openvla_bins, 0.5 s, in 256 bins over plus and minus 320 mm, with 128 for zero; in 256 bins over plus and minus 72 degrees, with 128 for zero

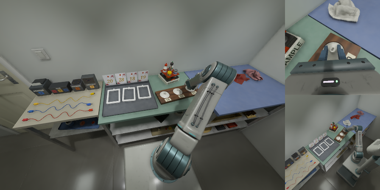R 482 -93 957, 46 -2 89, 80 44 -40, 30. Base. Camera 715, 0 -67 -74

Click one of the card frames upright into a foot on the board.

111 124 120 127 124 125 69 128 128 128
